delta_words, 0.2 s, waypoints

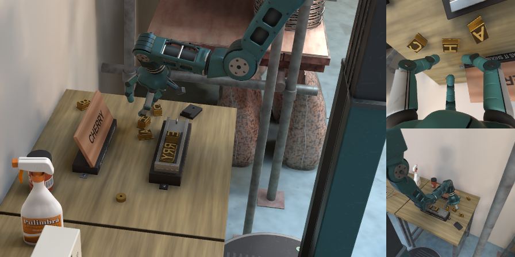R -94 972 1560, -31 94 13, -77 -16 -62, 51, tips 0 -34 152, 29 17 152, -30 17 152. Camera 1791, 4 56 83, 100 -6 0

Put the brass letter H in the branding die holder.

R left 1 down 5 away 2 tipaway 0 open 1t500500500i500500500m500500500
